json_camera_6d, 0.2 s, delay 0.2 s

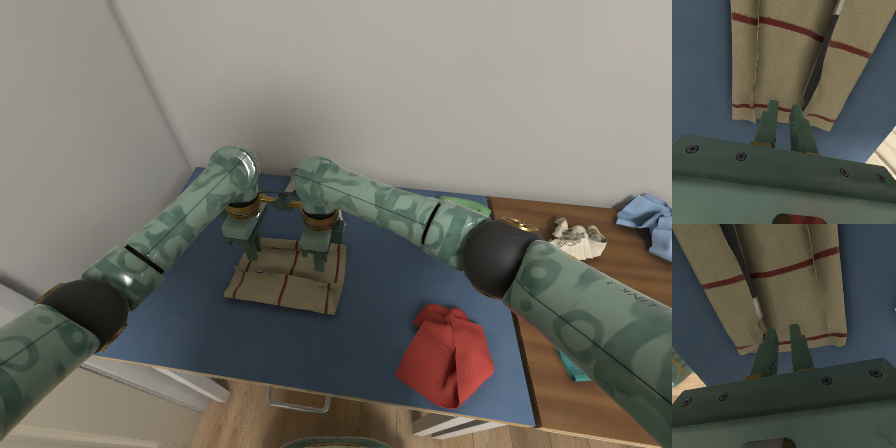R -32 79 649, -2 73 69, 17 -68 72, 16. L -177 58 666, -3 73 69, -16 68 -72, 16. Base. Head 0 52. Camera 1383, 0 -62 -79
{"right": {"position": [-0.032, 0.079, 0.649], "rotation": [-0.985, -0.133, 0.113, 0.173, -0.676, 0.717], "gripper": 0.016}, "left": {"position": [-0.177, 0.058, 0.666], "rotation": [0.988, 0.125, -0.095, -0.155, 0.675, -0.721], "gripper": 0.016}, "base": [0.000, 0.000, 0.000], "head": [0.002, 0.907]}

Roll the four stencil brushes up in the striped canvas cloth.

{"right": {"position": [-0.030, 0.066, 0.646], "rotation": [-0.985, -0.135, 0.109, 0.173, -0.718, 0.674], "gripper": 0.016}, "left": {"position": [-0.176, 0.048, 0.661], "rotation": [0.987, 0.124, -0.098, -0.158, 0.717, -0.679], "gripper": 0.016}, "base": [0.000, 0.000, 0.000], "head": [0.002, 0.908]}
